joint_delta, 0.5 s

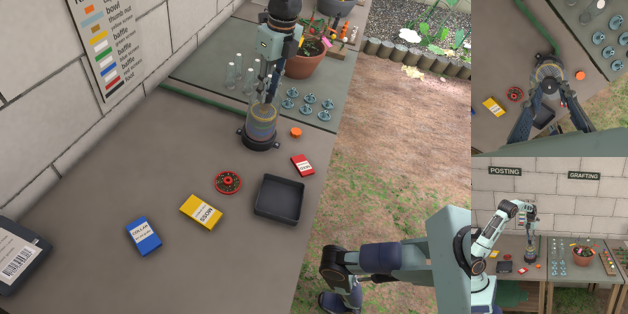R joints 45 44 19 73 -14 66 9, 530 -326 193, -1 1 -100, -56 -83 0, 33. Torso joints 313. Base. Camera 468 301 666, 13 -62 -78, -95 -30 8

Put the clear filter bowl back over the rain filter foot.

R499508497507498485501490 B500500500
